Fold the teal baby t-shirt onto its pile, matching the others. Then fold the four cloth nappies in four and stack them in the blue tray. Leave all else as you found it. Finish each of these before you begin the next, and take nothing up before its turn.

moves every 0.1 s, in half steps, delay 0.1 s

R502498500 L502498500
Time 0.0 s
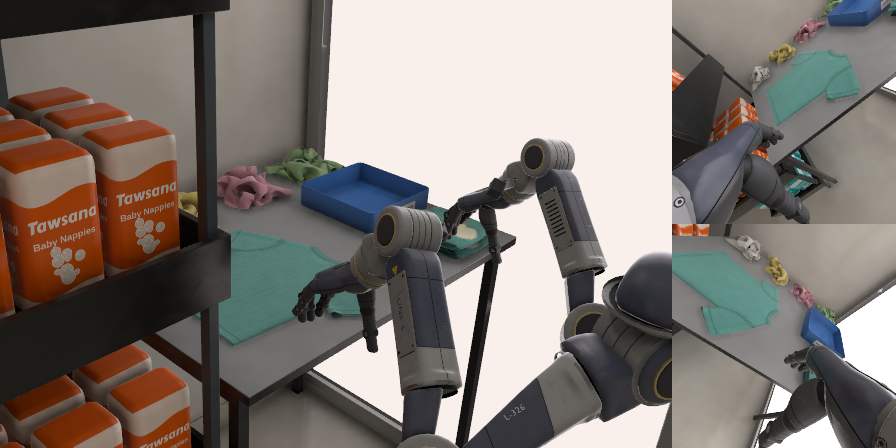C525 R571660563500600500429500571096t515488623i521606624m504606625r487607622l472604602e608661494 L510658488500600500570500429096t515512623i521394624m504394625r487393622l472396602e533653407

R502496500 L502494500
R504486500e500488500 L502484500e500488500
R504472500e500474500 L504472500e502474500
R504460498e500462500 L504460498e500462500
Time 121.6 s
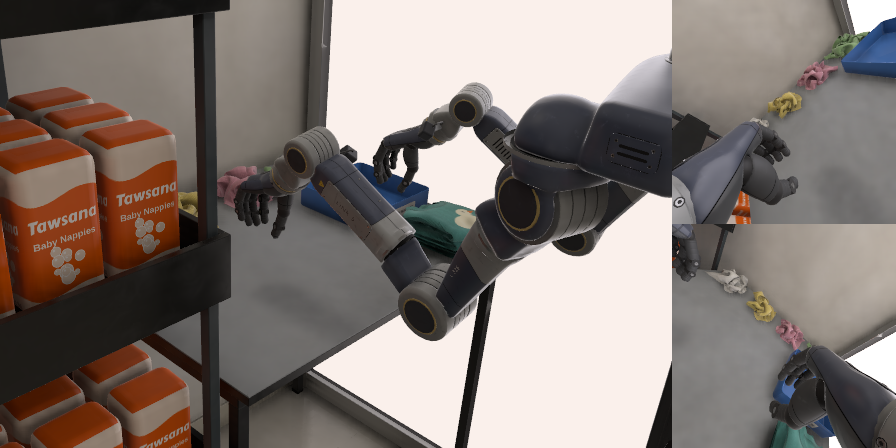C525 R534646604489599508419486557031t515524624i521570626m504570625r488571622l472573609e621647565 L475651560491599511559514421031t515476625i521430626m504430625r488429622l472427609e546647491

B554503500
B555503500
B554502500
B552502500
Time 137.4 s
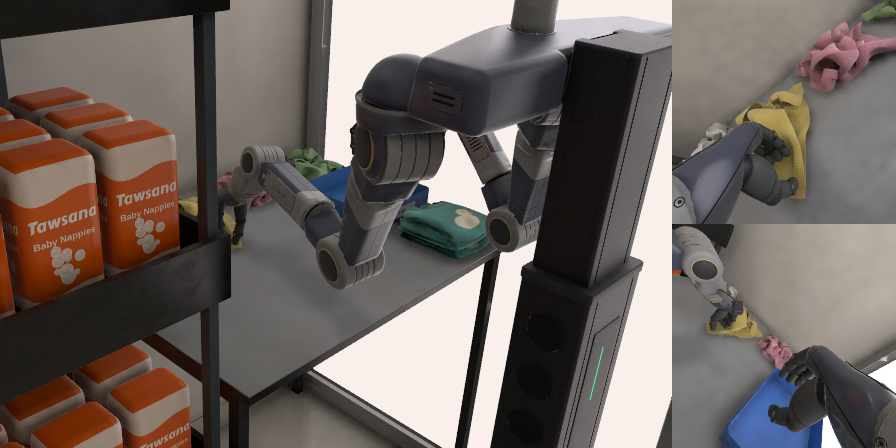C525 R525644635477597511412474541042t515519624i521575626m504575625r488576622l472577609e597658586 L452685612498600502575503434032t515476624i521430625m504430625r488430622l473427610e514650529

hold
Lt500498500i500501500m500502500r500502500l500501500
Lt501495499i500502500m500501500r500505500l500506500
Lt501487497i500506499m500503499r500505500
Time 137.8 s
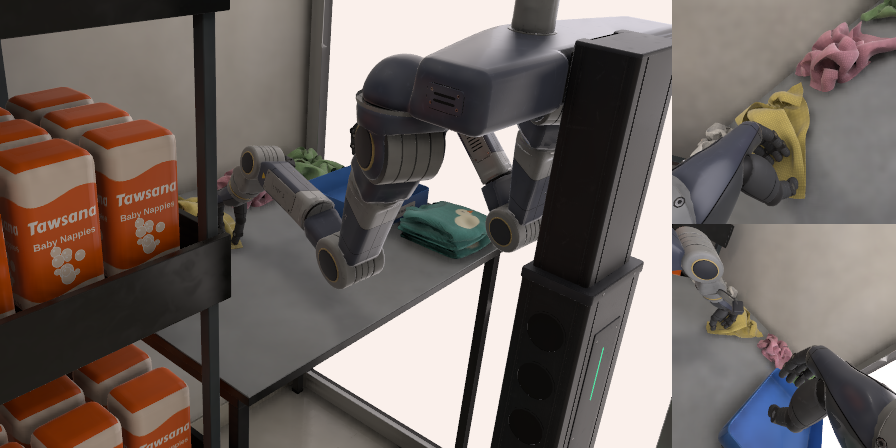C525 R525644635477597511412474541042t515519624i521575626m504575625r488576622l472577609e597658586 L451685612498600502575503434031t515477624i521431625m504430625r488431622l473428610e513650529

Lt502480495i500509498m500505499r500504500
Lt502482495i500509497l500502500
Lt501490497i500506498m500504499r500502500l500502500
L502502496t500500501i500502500m500502500r500503500l500503500
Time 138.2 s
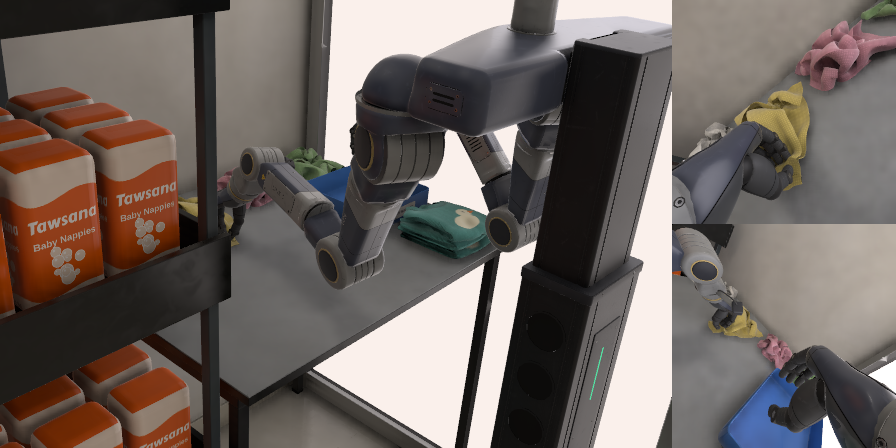C525 R525644635477597511412474541042t515519624i521575626m504575625r488576622l472577609e597658586 L451685612498600502575503434005t516458620i521439623m504435624r488435622l473433610e513650529

Lt499506503i500499502m500500501l500503500
Lt499507503i500498501r500503500l500503500
Lt499506502i500498501r500501500l500501500
Lt499509503i500497501m500500501r500498500l500498500
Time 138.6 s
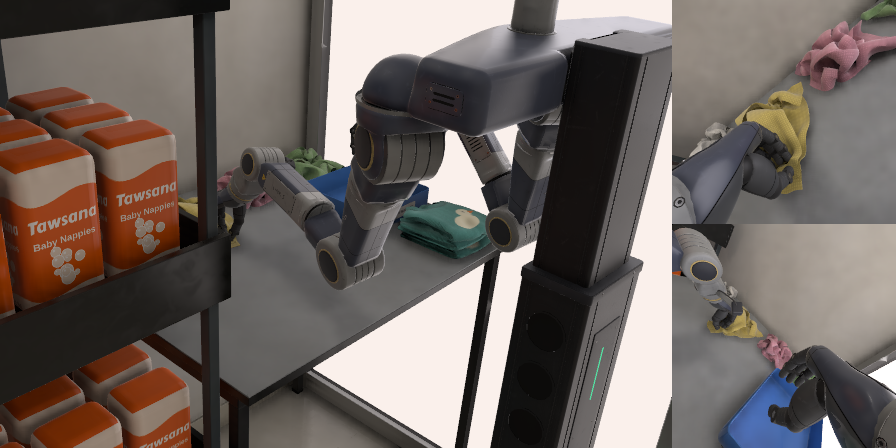C525 R525644635477597511412474541042t515519624i521575626m504575625r488576622l472577609e597658586 L451685612498600502575503434009t516461622i521439624m504436625r488439622l472437610e514650529

Lt500504502i500498501r500501500l500501500
Lt500498500i500501500m500501500
Lt501494498i500504499m500502499r500503500l500503500
Lt500496499r500502500
